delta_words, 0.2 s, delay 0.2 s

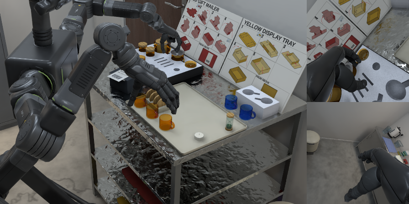R -1 621 977, 0 100 -1, 99 0 -13, 96, tips 15 -12 123, 21 106 124, 4 106 125, -13 107 122, -28 104 102. L 84 899 1901, 1 100 0, -97 1 -23, 47, tips 15 -16 125, 24 -78 125, 6 -77 125, -10 -41 66, -21 -39 59. Base. Camera 1036, 0 53 85, 100 0 0

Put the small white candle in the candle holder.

R right 0 L right 19 down 1 near 102 cw 2 close 1t500500500i500500500m500500500r500501499l500500500 B500500500
